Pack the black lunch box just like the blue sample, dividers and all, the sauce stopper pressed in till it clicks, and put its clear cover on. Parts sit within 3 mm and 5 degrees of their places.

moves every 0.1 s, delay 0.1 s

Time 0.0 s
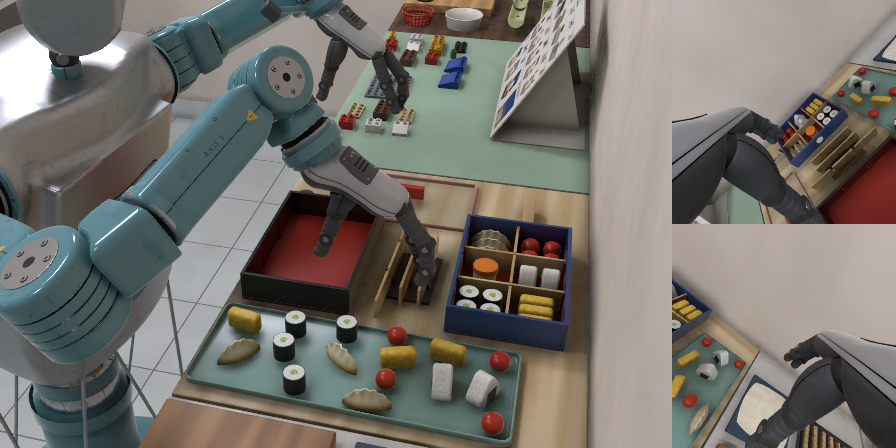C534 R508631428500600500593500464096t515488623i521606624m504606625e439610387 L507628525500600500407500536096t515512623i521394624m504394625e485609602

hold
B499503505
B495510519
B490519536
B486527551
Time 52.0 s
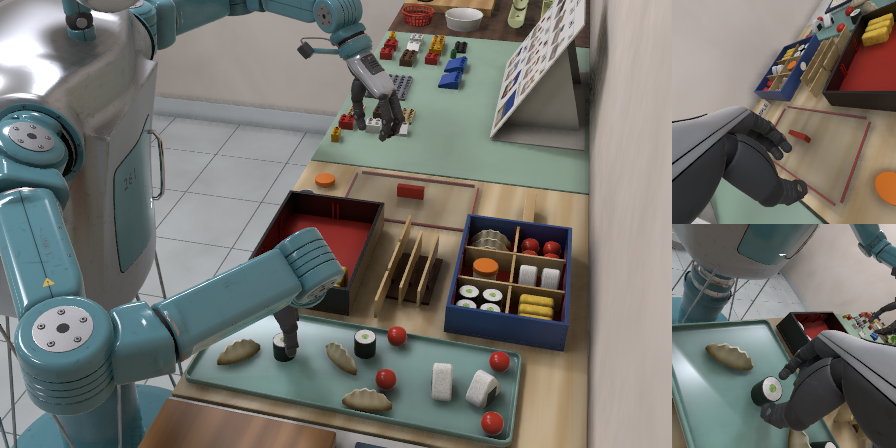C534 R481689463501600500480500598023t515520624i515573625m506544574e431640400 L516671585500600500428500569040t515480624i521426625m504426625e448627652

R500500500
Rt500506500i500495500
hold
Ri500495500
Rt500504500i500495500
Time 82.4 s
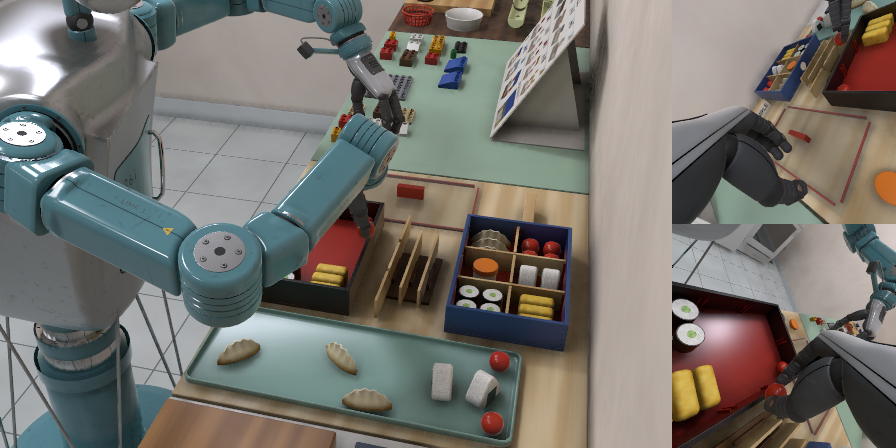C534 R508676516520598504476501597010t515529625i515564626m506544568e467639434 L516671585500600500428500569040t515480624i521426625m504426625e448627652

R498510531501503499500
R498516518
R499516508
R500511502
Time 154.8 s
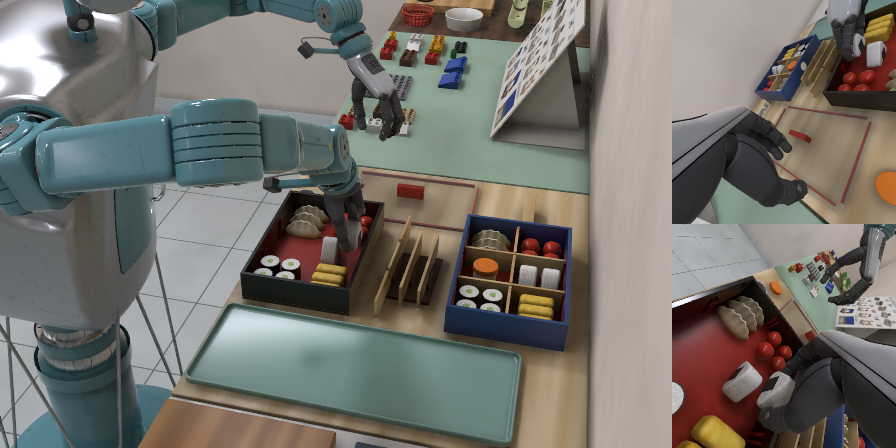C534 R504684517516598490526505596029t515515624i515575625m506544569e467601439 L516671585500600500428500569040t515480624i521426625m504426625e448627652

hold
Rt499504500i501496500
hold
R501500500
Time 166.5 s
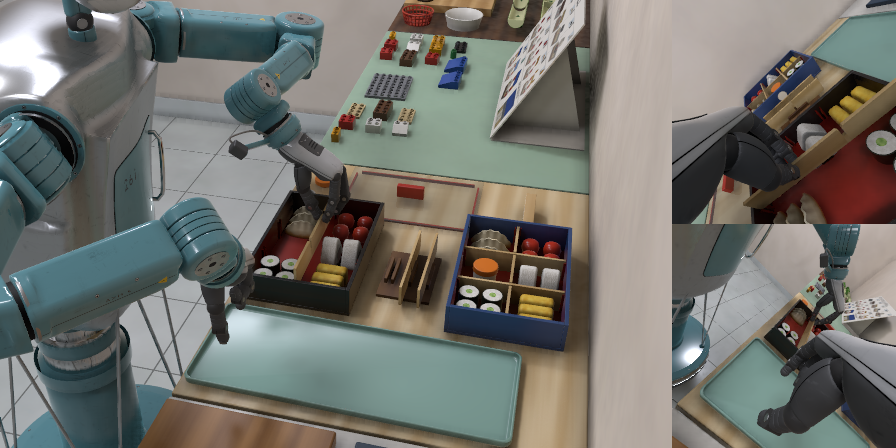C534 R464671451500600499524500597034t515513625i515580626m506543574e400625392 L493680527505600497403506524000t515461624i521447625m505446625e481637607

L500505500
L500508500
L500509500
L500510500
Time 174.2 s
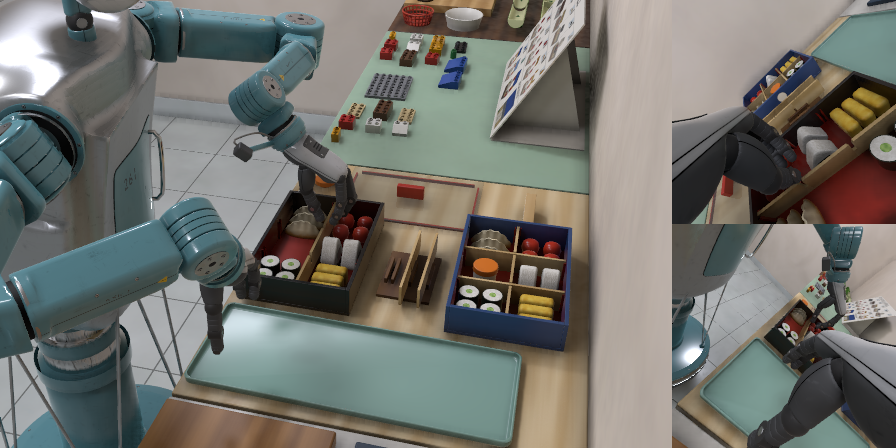C534 R464671451500600499524500597090t515496624i521598626m504602625e400625392 L496680525505600498403505524011t515466625i521441626m505440625e482637605

Rt500511500i500490500m500488500 L546498468e506492472
Rt500512500i500489500m500488500 L550498465500502501500
Rt500513500i500490500m500488500 L549498466500502501500
Rt500511500i500489500m500488500 L544498470500502501500
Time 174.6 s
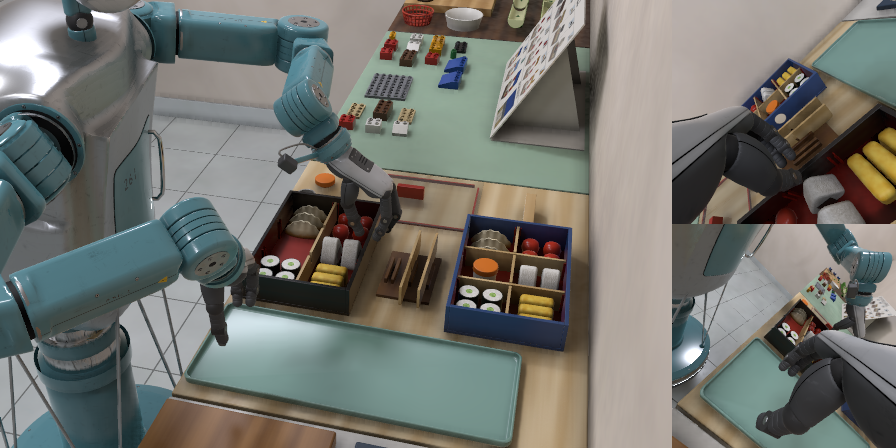C534 R464671451500600499524501597059t515511625i521583626m504587625e400625392 L514680512502600499404502527014t515468625i521439626m505438626e484634593

Rt500509500i500488500m500488500 L537498475
Rt500509500i500487500m500488500 L529498480500501500500
Rt500509500m500488500 L519499487
Rt500506500i500493500m500489500 L511500492
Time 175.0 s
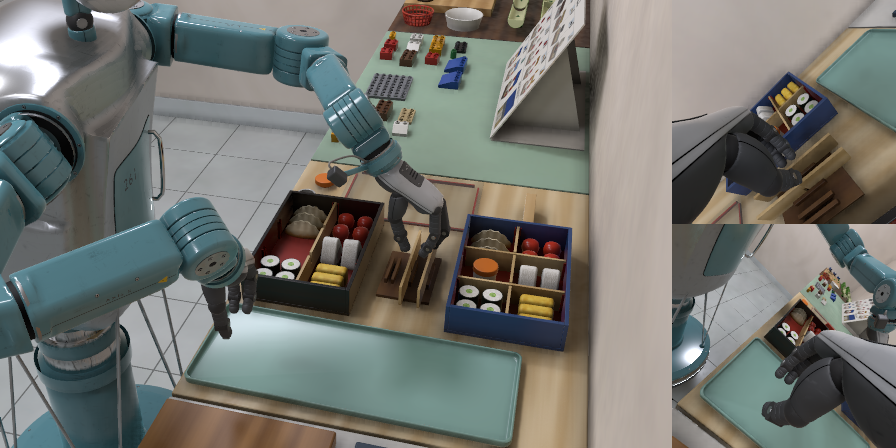C534 R464671451500600499524501597032t515524625i521569626m504572626e400625392 L530679501499600500404500529014t515468625i521439626m505438626e484633579

Rt500504500m500494500 L506500496
Rt501502499i500496499m500499499
Rt501511497i500492498m500497499
Rt500502499i500498499m500499499
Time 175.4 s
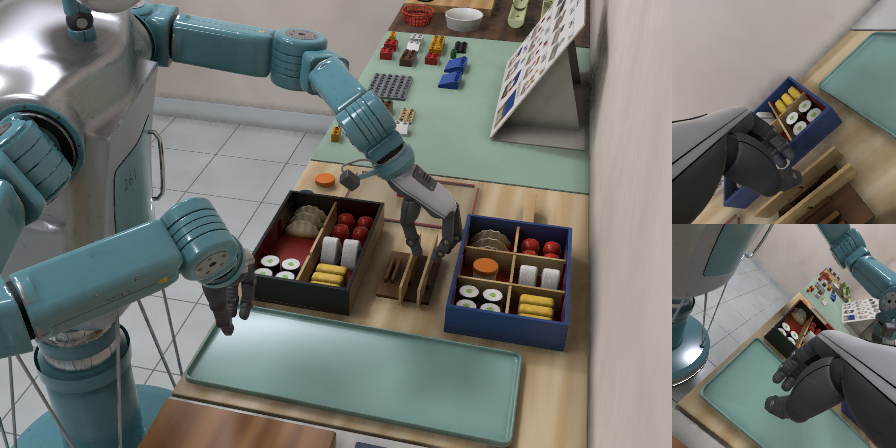C534 R464671451500600499524500597017t515530625i521562626m504563625e400625392 L533679499500600500404500529014t515468625i521439626m505438626e483633575

Rt501507498i500496498m500496499
Rt501510497i499494498m500496499
Rm500496499
Rt500506498i500496499
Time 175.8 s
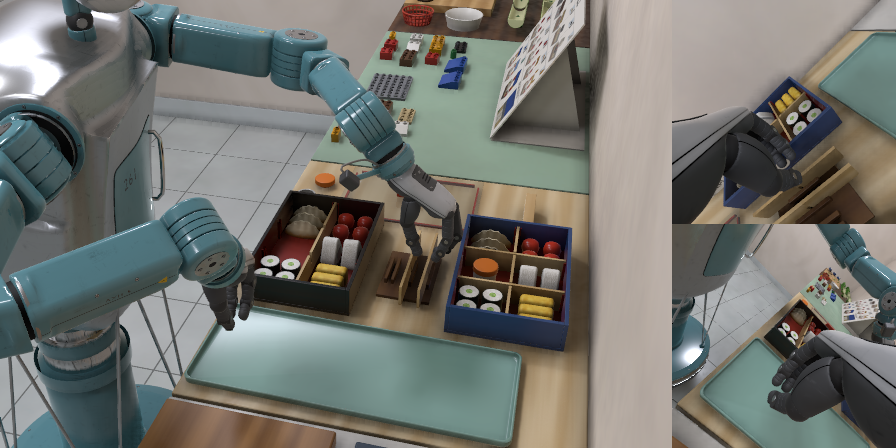C534 R464671451500600499524500597004t516538622i521556623m504559624e400625392 L533679499500600499404500529014t515468625i521439626m505438626e483633575

Rt499490503i501508502m500504501 L500501500
L500505500
L500510500501500501500
Ri500502501m500501501 L500515500e499504498
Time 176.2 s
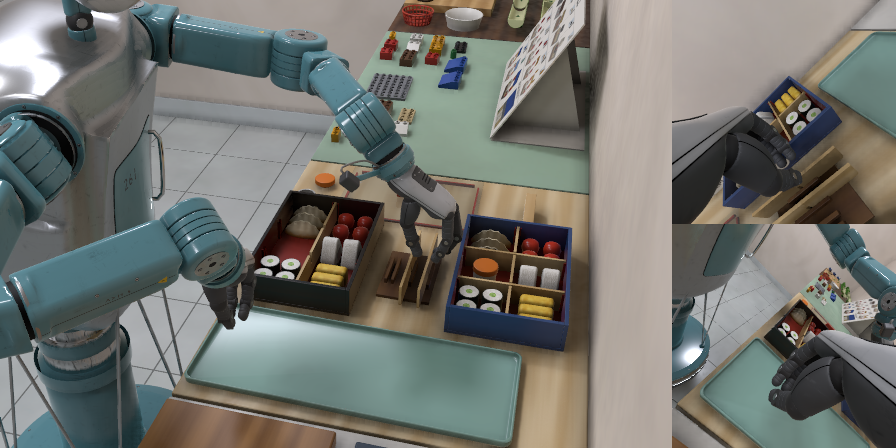C534 R464671451500600499524500597009t515536623i521559625m504560624e400625392 L533680499500600499404500529014t515468625i521439626m505438626e483634575

L500517500e499505499
L500514500
L500510500
hold
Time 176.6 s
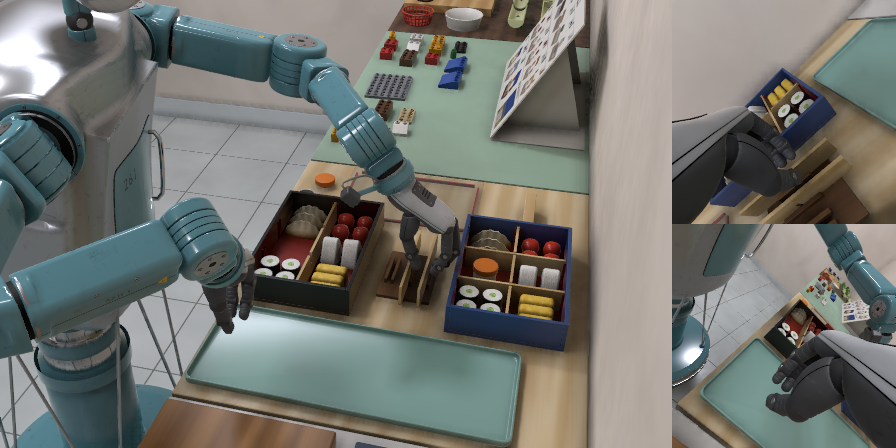C534 R464671451500600499524500597014t515532624i521561626m504561625e400625392 L533686499499600500404499529014t515468625i521439626m505438626e483636575

hold
hold
Lt500493500i500507500m500506500
hold
L500500501i500507500m500506500
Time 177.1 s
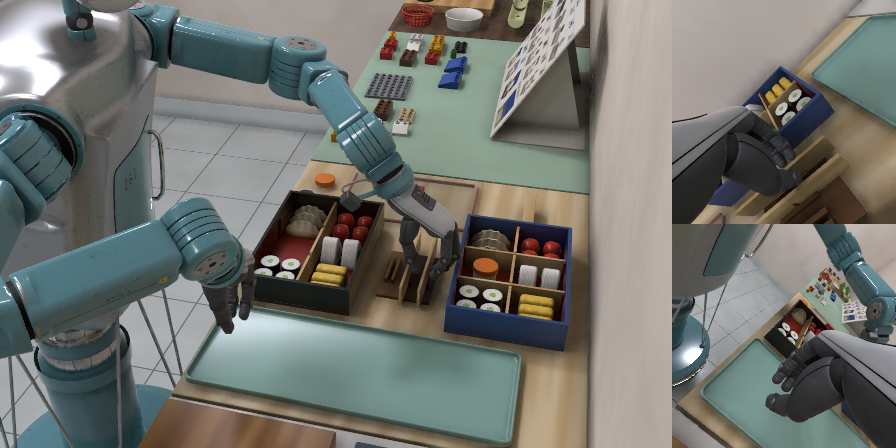C534 R464671451500600499524500597014t515532624i521561626m504561625e400625392 L533687499499600500404499529012t515467625i521440626m505439626e482636575

Lt500494499i500507499m500506499
Lt500499499i500503499m500506499
Lt501494498i499504498m500501499
Lt501489497i499506498m500501499
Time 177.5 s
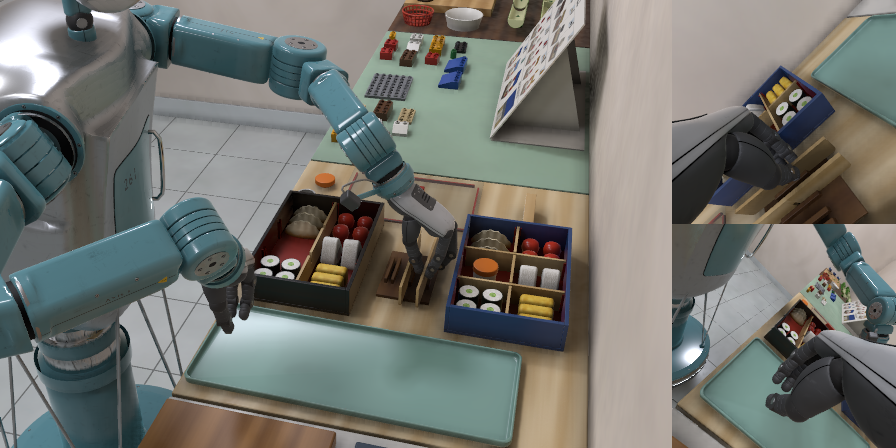C534 R464671451500600499524500597014t515532624i521561626m504561625e400625392 L533687499499600500404499529001t515462625i522446626m505446626e482636575

Lt501487496i499506498
Lm500502499
L500497500t501490497i500508497m500503498
L500490500
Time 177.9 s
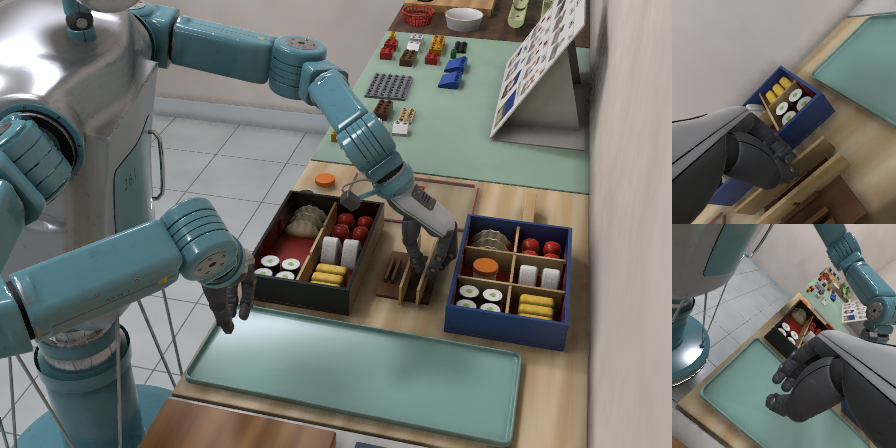C534 R464671451500600499524500597014t515532624i521561626m504561625e400625392 L533687499499600500404499529000t515460624i521446626m504445626e482637575

L500481500
L500472500
L499470500
L498474501
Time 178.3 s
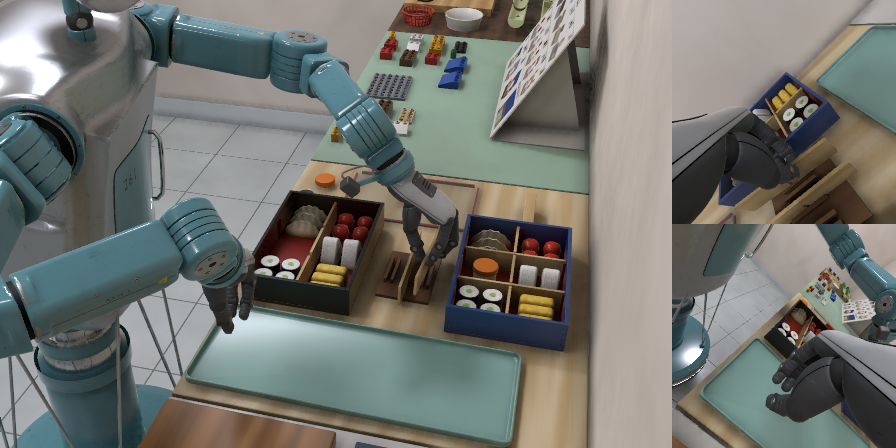C534 R464671451500600499524500597014t515532624i521561626m504561625e400625392 L533680499499600500404499529000t515461625i522447626m504445625e483633575

L492482505500503500500
L484490511500509500500e504494522
R500500500 L476496517500517500500e503499536
L470499520500527500500e501503545
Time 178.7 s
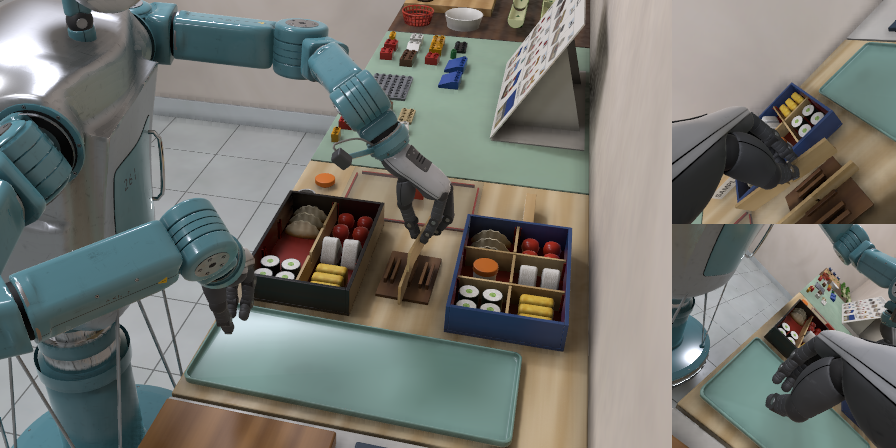C534 R464671451500600500524500597014t515532624i521561626m504561625e400625392 L529672502499600500406499534000t515461625i522447626m504445625e484629580

L466500522500534501500e497505549
L464501523500537501500
L464500524500538501500
L464500524500538501500
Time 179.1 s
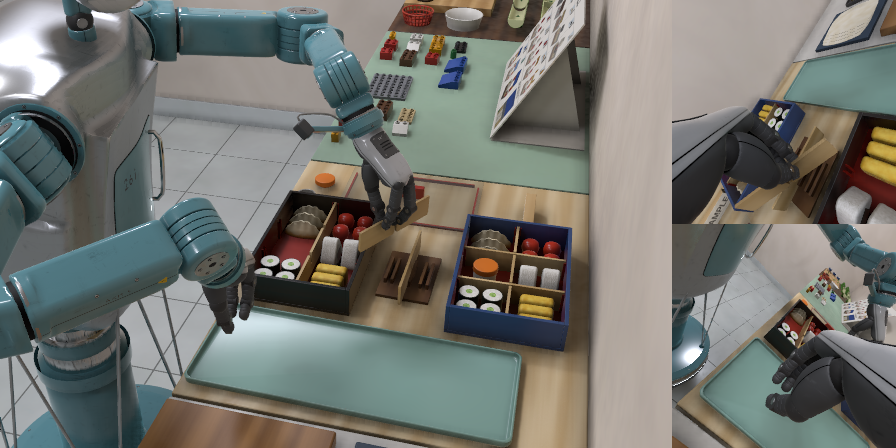C534 R464671451500600500524500597014t515532624i521561626m504561625e400625392 L516671511500600501431500572000t515461625i522447626m504445625e483631600

L464500523500538501500
L464500523500538501500
L467500522500535501500
L470501519500531501500
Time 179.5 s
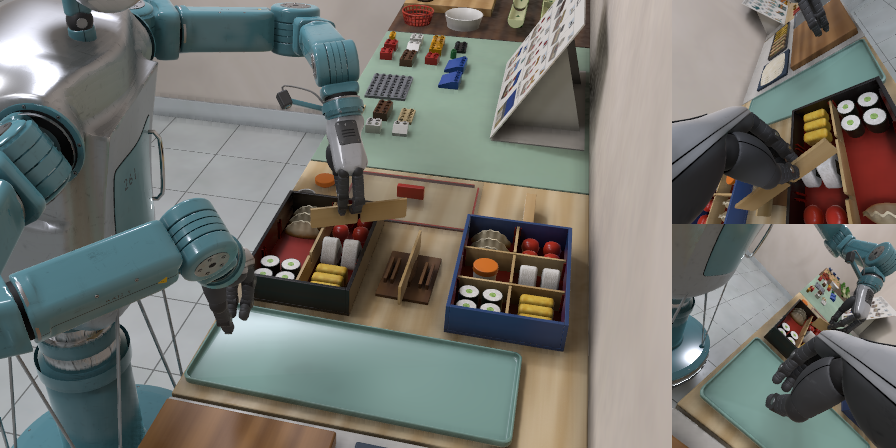C534 R464671451500600500524500597014t515532624i521561626m504561625e400625392 L500671521501600501480499598000t515461625i522447626m504445625e480633614

L475501516500527501500e496502509
L480501513500522501500
L487503509500515501500
L493507504500507500500
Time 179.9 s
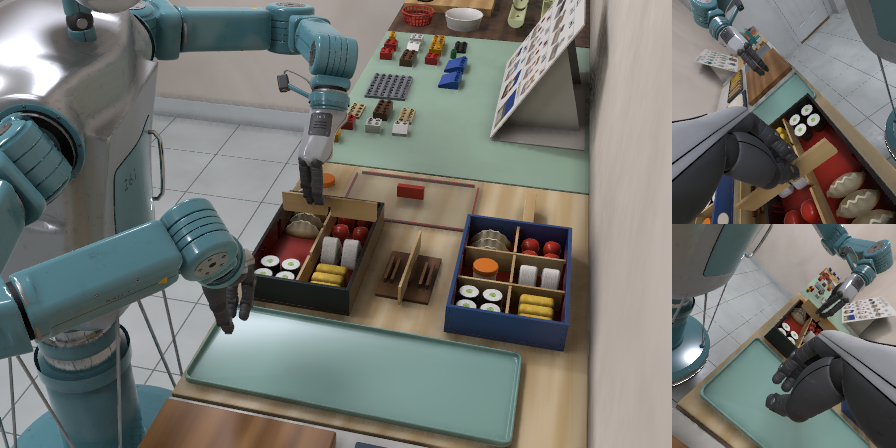C534 R464671451500600500524500597014t515532624i521561626m504561625e400625392 L489671529501600501520499598000t515461625i522447626m504445625e477635619

L498507502501502500500
hold
L500501500
hold
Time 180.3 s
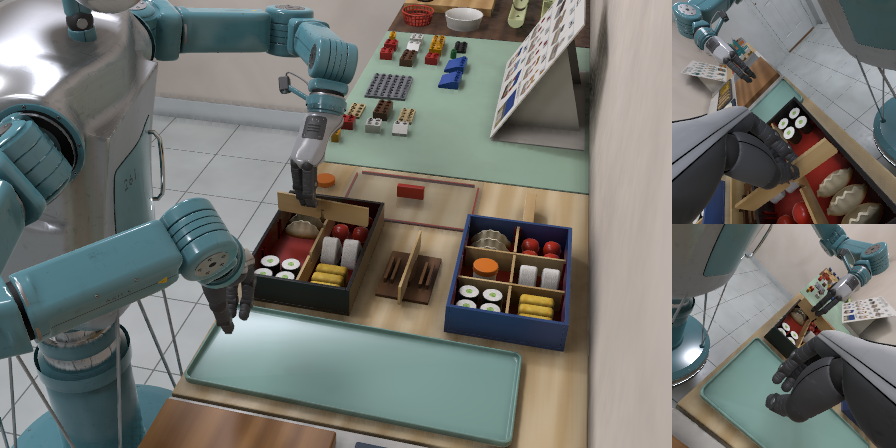C534 R464671451500600499524500597014t515532624i521561626m504561625e400625392 L487674530501600501526499596000t515461625i522447626m504445625e477636619

hold
L500500500498498500500
L500501501497496500500
L500502502497496500500
L501502501497496501500
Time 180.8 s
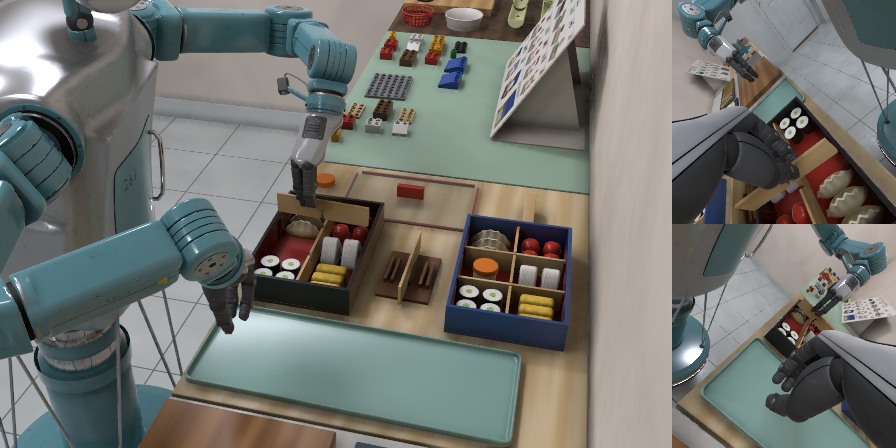C534 R464671451500600499524500597014t515532624i521561626m504561625e400625392 L487674530500600499523501597000t515461625i522447626m504445625e476637621

L501501500498497500500
L500500500
hold
hold
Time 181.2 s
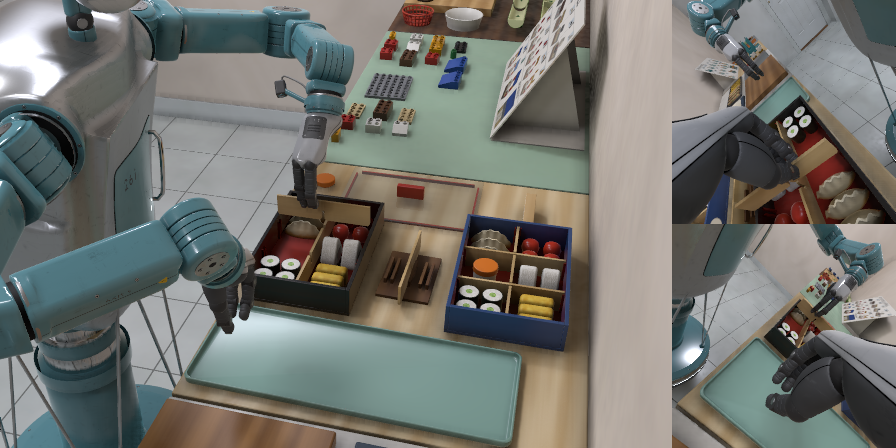C534 R464671451500600499524500597014t515532624i521561626m504561625e400625392 L488674530501600496520504598000t515461625i522447626m504445625e475638622

Lt502489496m500503499
hold
hold
L500501500500499501500
L501502500
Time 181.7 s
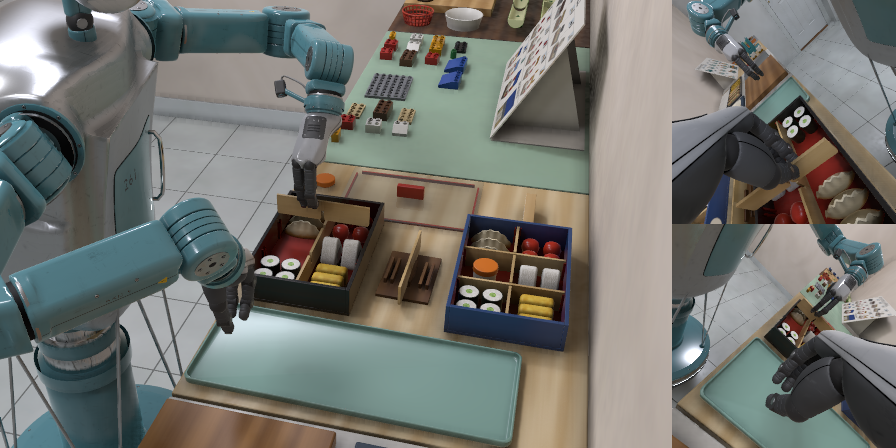C534 R464671451500600499524500597014t515532624i521561626m504561625e400625392 L488674530500600496520504598000t515460624i522447626m504444626e475638623

L501504500
L500506500
L499508500
L500510500
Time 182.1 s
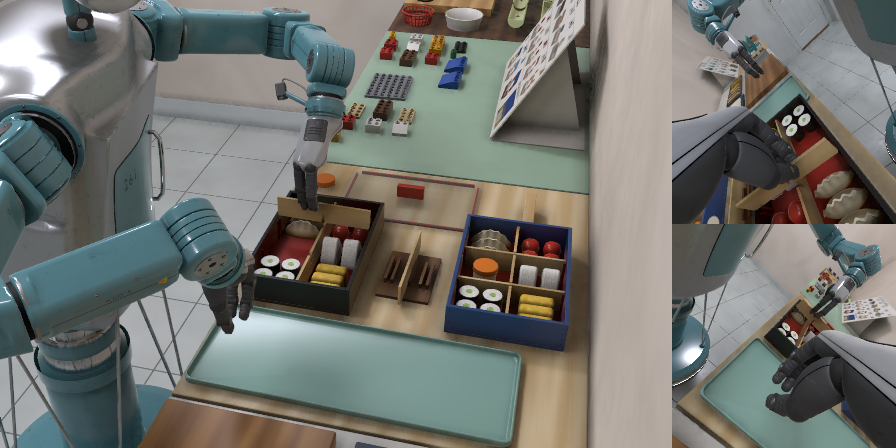C534 R464671451500600499524500597014t515532624i521561626m504561625e400625392 L488676530500600496519504598000t515460624i522447626m504444626e475639623

L500509500
L500508500
L499505500501500500500
hold
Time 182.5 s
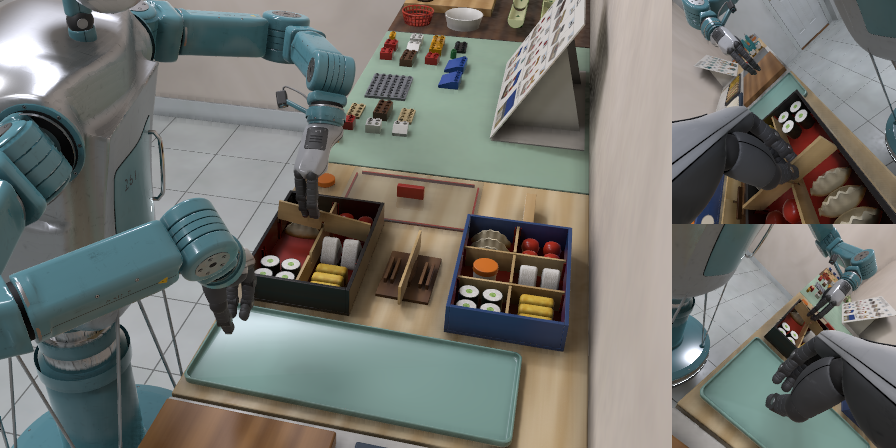C534 R464671451500600499524500597014t515532624i521561626m504561625e400625392 L488680530500600496518504598000t514460624i522447626m504444626e474641623

hold
hold
hold
L498497501
L498491501
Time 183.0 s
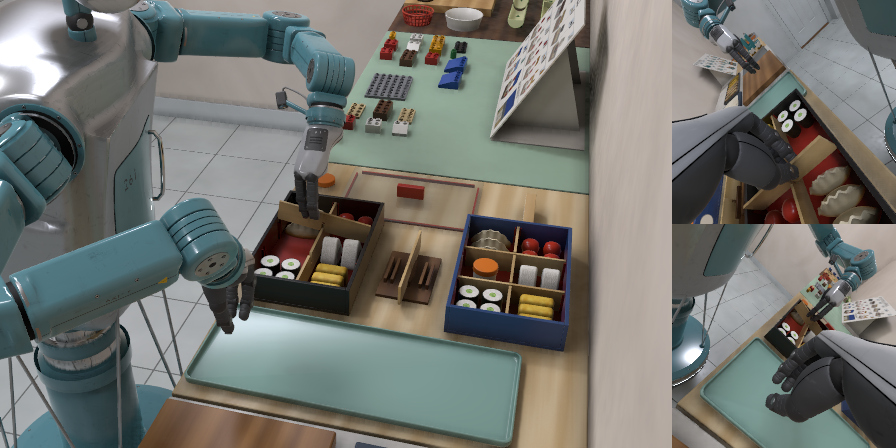C534 R464671451500600499524500597014t515532624i521561626m504561625e400625392 L488680530500600497518503598000t514460624i522447626m504444626e474641622

L499486500
L500483500
L500485500499500499500
L499490500499500498500t503490497i498508497m500504498
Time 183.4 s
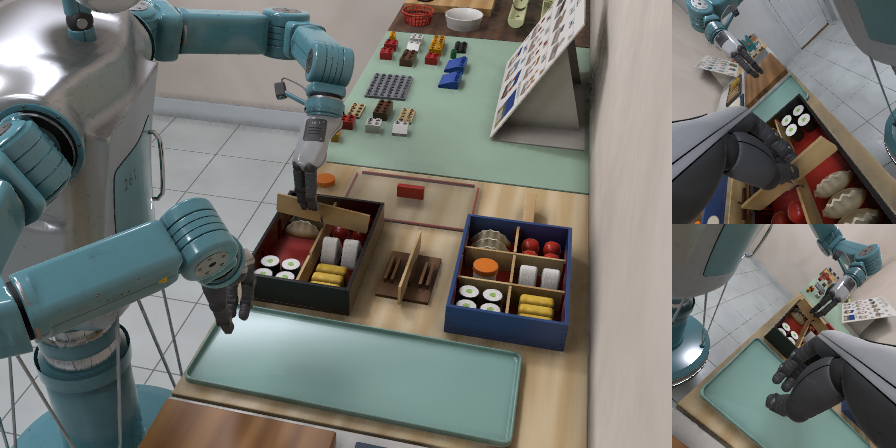C534 R464671451500600499524500597014t515532624i521561626m504561625e400625392 L488675530500600497518503598000t515460624i522447626m504444626e475638622

L498500501497500494500
L497507502495500490500e492502513
L497508502496500491500
L498505501497500493500
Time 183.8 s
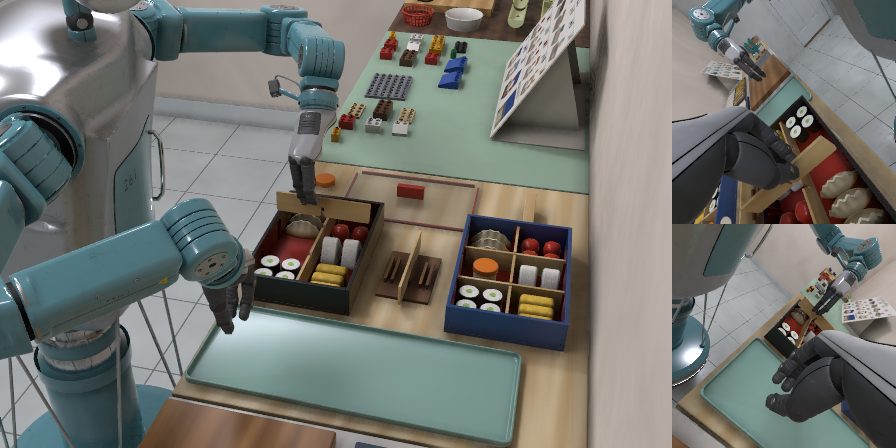C534 R464671451500600500524500597014t515532624i521561626m504561625e400625392 L487674530508599493519506598000t515460624i521446626m504445625e473638625

L499504500
hold
hold
hold
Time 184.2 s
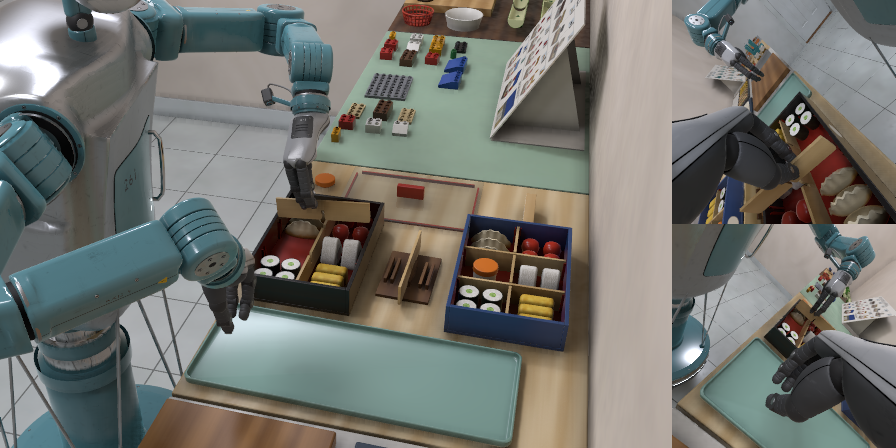C534 R464671451500600499524500597014t515532624i521561626m504561625e400625392 L487675531514598490519507598000t515460624i521446626m504445625e472639628

hold
L500498500
L501496500501501502500
L502497499501503503500
L502500499502503504500
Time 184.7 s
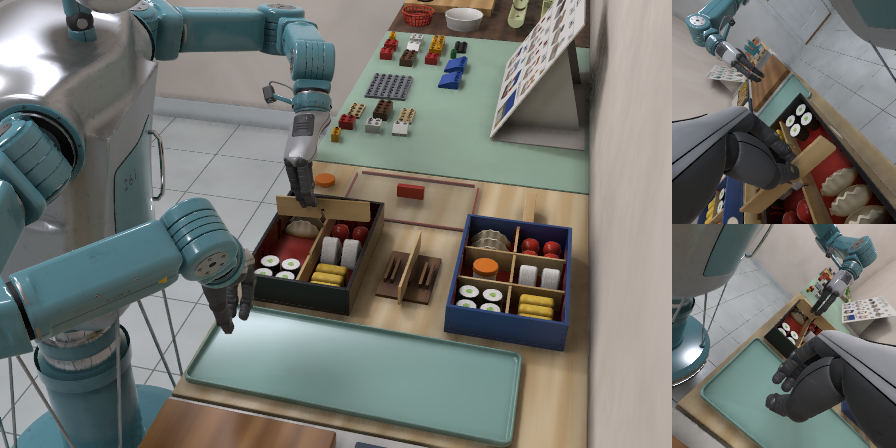C534 R464671451500600499524500597014t515532624i521561626m504561625e400625392 L487674531513599491520507598000t515460624i521446626m504445625e472638627

hold
hold
hold
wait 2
L501501500500501501500
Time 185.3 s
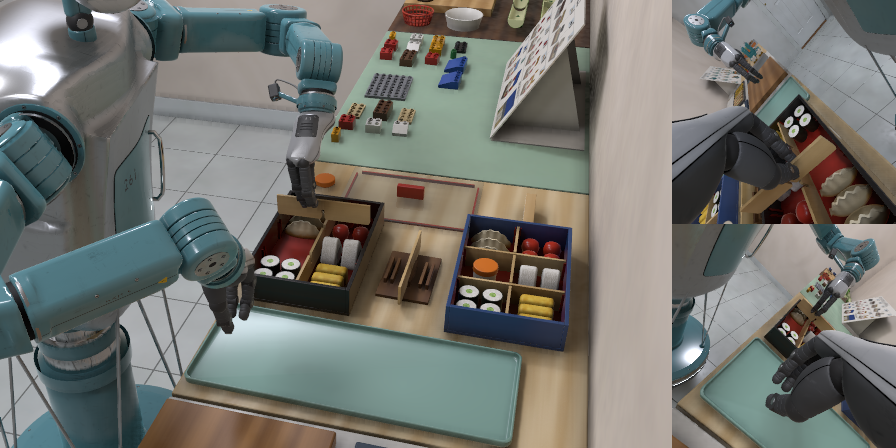C534 R464671451500600499524500597014t515532624i521561626m504561625e400625392 L487674530510599492522506597000t515460624i521446626m504445625e473638625

L501503500
L500505500
L500506500
L500508500
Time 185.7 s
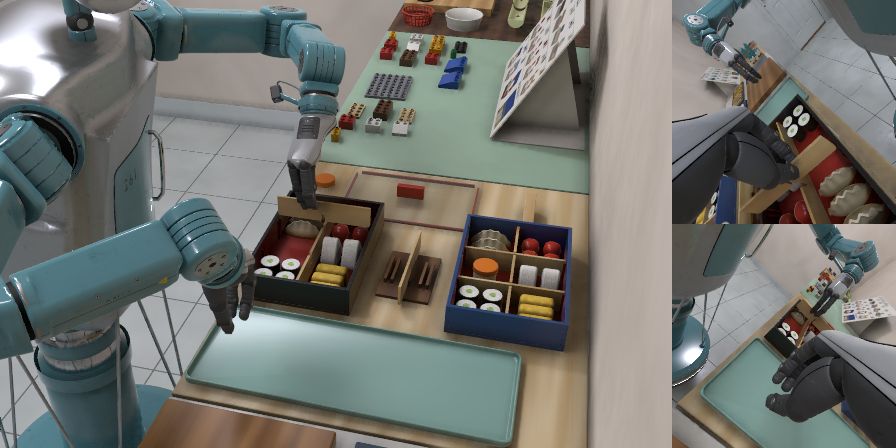C534 R464671451500600499524500597014t515532624i521561626m504561625e400625392 L487676530508599492523506597000t515460624i521446626m504445625e473639625

L500510500
L500509500
L500507500
L500504500
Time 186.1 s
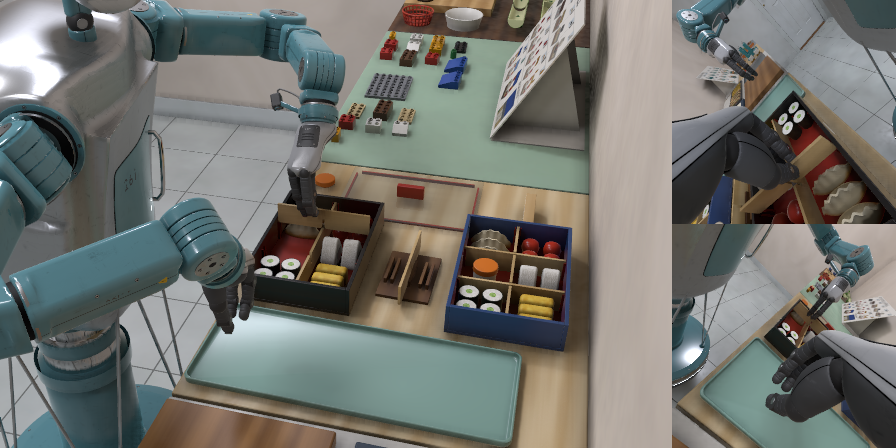C534 R464671451500600499524500597014t515532624i521561626m504561625e400625392 L487679530508599492523506597000t515460624i521446626m504445625e473641625

hold
hold
L500502500501500501500
L500504500
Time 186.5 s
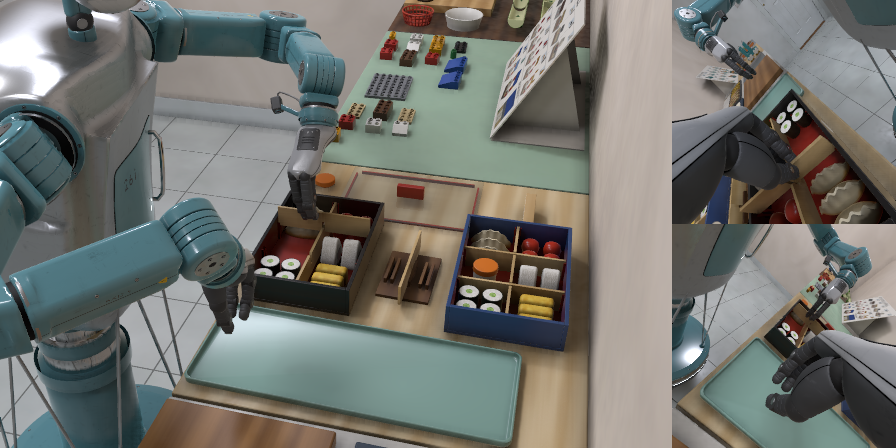C534 R464671451500600499524500597014t515532624i521561626m504561625e400625392 L487680530508599492523506597000t515460624i521446626m504445625e472642625

L500506499
L500507499
L500508500
L500508500t502490497i500507497m500503499
